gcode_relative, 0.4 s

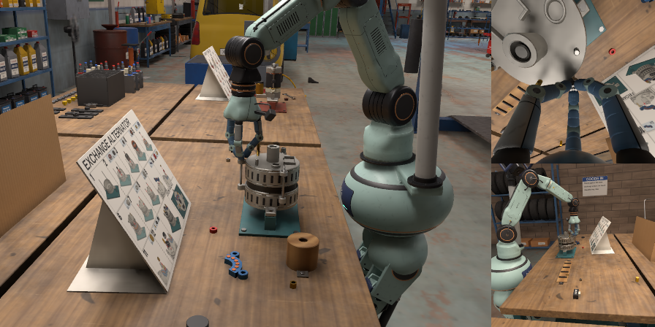R 413 272 170, 0 0 -100, 94 33 0, 6, tips 0 -11 146, 11 4 146, -9 6 146. Base. Camera 358 1418 536, 4 -95 -32, -100 -5 3

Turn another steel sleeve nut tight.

G91 G1 X0.0 Y0.0 Z0.0 A0.1 B-0.2 C-7.9 S26.6
